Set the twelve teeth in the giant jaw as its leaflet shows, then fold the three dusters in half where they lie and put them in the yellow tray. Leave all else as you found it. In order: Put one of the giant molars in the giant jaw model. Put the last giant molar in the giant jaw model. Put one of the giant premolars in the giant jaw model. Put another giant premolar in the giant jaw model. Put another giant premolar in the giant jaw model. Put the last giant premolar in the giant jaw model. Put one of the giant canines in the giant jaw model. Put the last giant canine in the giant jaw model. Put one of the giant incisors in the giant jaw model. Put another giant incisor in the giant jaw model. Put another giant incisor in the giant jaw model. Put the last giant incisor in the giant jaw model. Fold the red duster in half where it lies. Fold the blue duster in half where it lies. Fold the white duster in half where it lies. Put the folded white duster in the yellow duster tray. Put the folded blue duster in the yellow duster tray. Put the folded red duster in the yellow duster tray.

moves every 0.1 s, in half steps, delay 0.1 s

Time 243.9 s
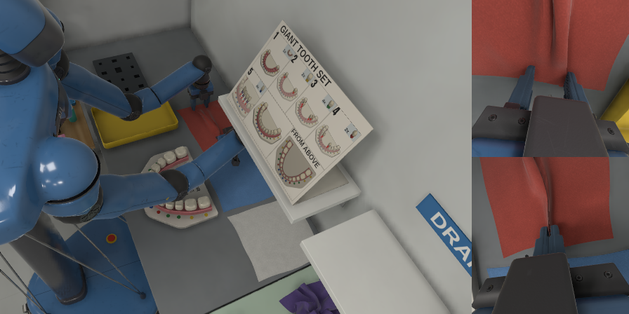C554 R519811489477582553592500540004e479753400 L494813534499600500408499460047e433765484

L500506500
L499506498
L497508499
L497508499
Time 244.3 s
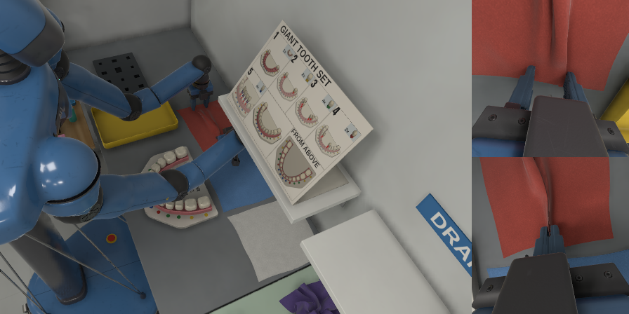C554 R519811489477582553592500540004e479753400 L494813534499600500408499460047e433765484

L497506497
L497508497500500500503
L497508499500500500503
L497508499500500500503
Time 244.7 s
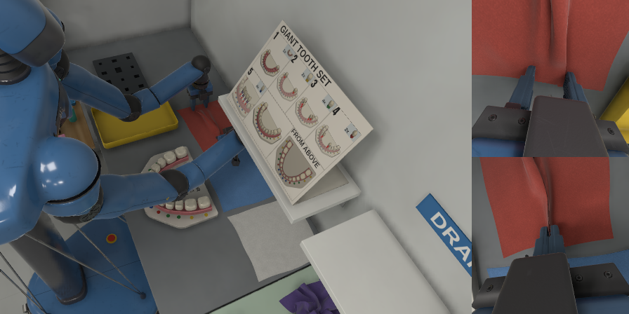C554 R519811489477582553592500540004e479753400 L494813534500600500408500461046e433765484

L497508499498500501503
L497508499498500501503
L497508499500500500497
hold
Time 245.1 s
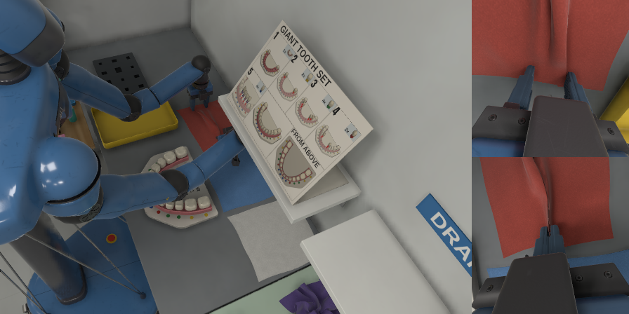C554 R519811489477582553592500540004e479753400 L493813534499600500408499461046e433765484

hold
L500500500498500501506
L500494500
L500482500
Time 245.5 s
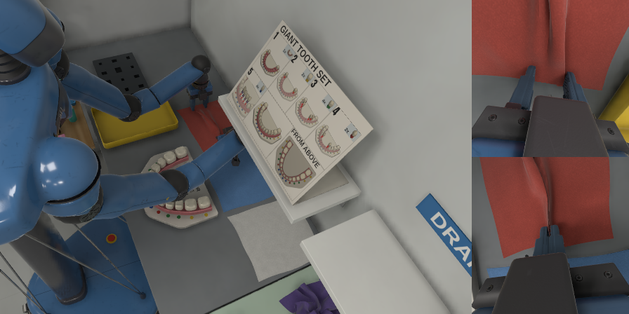C554 R519811489477582553592500540004e479753400 L493813534499600500408499461046e433765484

L500474500
L508480503
L512490504
L515498505499500503500
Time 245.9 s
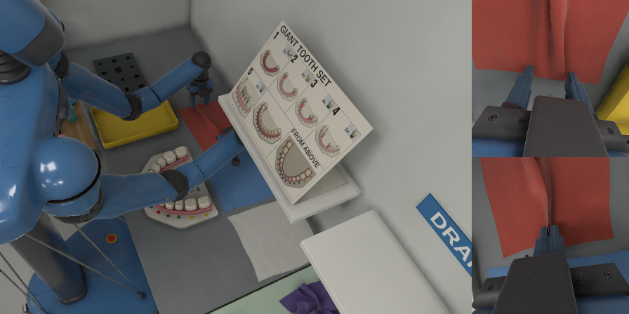C554 R519811489477582553592500540004e479753400 L494808534499600500408499461052e433765484

L513504506500500504500
L508508505
L503514501
L500516500
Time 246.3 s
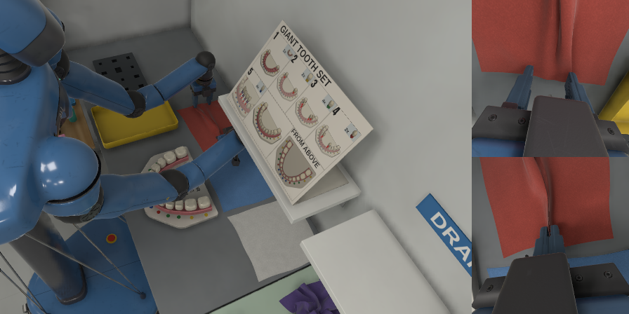C554 R519811489477582553592500540004e479753400 L496809535497600499408497461052e436762486

L500514500
L497514499
L497512499
L500508500
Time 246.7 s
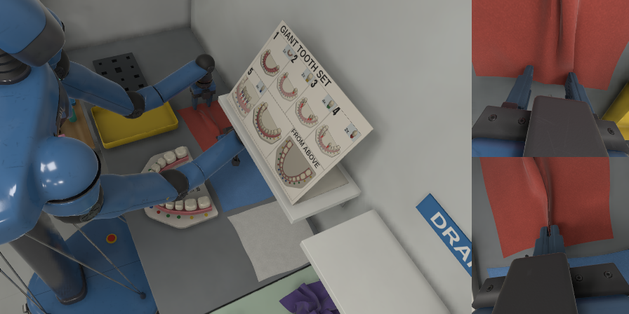C554 R519811489477582553592500540004e479753400 L496813535497600499408497461051e436763486

L501506502
hold
hold
L501506502498500501497
hold
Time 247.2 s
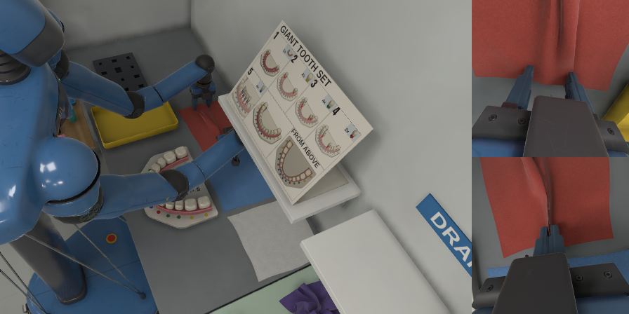C554 R519811489477582553592500540004e479753400 L496813535498600499408497461051e436763486

hold
hold
L500506500500498500497
hold
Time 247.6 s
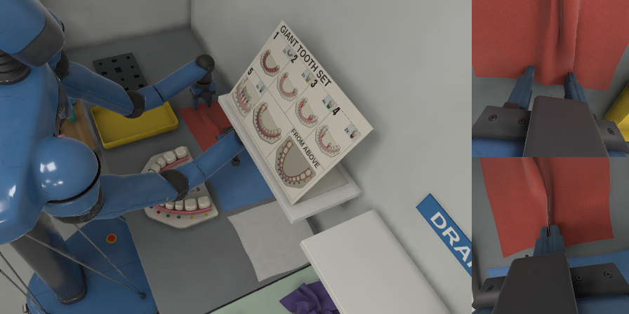C554 R519811489477582553592500540004e479753400 L496813535498600499408497461049e436763486

L500506500501500502497
hold
L500506500500500500497
hold
